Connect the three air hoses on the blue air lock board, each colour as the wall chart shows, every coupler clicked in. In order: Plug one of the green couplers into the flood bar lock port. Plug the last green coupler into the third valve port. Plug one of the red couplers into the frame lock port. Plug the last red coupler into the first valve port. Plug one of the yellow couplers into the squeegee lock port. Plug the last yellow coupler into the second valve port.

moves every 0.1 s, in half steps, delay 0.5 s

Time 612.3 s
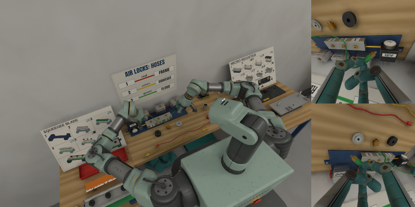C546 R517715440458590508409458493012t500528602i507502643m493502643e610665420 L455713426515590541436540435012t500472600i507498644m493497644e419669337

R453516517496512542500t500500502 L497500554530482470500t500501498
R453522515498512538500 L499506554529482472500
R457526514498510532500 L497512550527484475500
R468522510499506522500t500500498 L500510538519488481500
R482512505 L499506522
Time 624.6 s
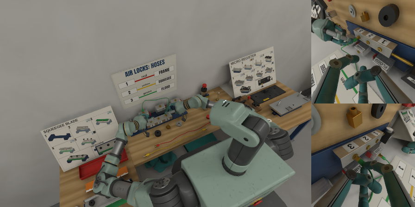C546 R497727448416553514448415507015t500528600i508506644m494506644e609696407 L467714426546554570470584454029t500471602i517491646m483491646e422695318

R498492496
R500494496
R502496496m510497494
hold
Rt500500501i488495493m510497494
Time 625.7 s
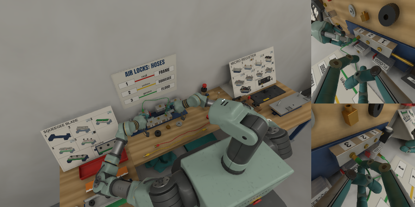C546 R496725448417555514446416508012t500528601i507498642m496497641e608695408 L467714426546554570470584454029t500471602i517491646m483491646e422695317

Ri503506504m496505504
Ri500503502
Rm501501501
hold
Rt500500501i499500500m501501500
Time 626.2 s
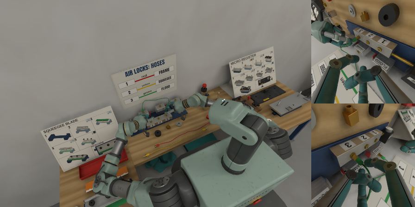C546 R496725448417555514446416509025t500528602i516505644m485505644e608695408 L467714426546555570470584454029t500471602i517491646m483491646e422695317

Rt500500502
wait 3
R516484495502498494500 L493486484
R530468492501494484500 L482474467
R553452489505490472500 L473460437498502504500
R571450482504488460500 L473456415492504508500e455450442
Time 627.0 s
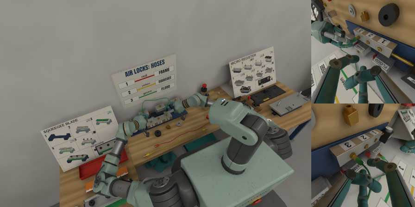C546 R496725448417555514446416509028t500529602i517509646m484510646e608695408 L467714426546554570470584454029t500471602i517491646m483491646e422695317

R589466479507484448500 L492466392483510521500
R597484475507482442500 L516482381474514531500
R601502475507480438500 L536502380466518542500
R603510474507482436500 L544514391460520546500
R603512474507482436500 L546524417459520550500
R603512474507482436500 L543530444457522550500
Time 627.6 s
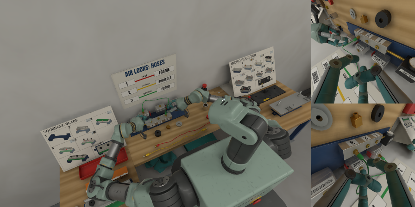C546 R503720447425565511435424504028t500528602i517509646m484510646e613686412 L463710418545556569468583453029t500471602i517491646m483491646e417691310

R601512473507480436500 L541538472457522552500i499500500
R601512473506480434500e479426517 L538542490457522552500
R601514473506480434500 L534546504457520552500
R601516473506480434500 L533548510457520552500
R601526473507482436500 L533550516457520552500
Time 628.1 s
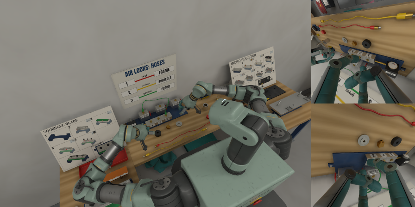C546 R525720441459591508409460491028t500528602i517509646m484510646e618668418 L468710394532581548442558442029t500471602i517491646m483491646e411678308

R597538471507482438500 L535552518457522552500
R585550473507484446500 L535556520459522552500
R571556478506486456500 L533560518459522550500
R551554483504490468500 L529558516464518544500
R537548488503494478500 L525550513470514536500e614492578
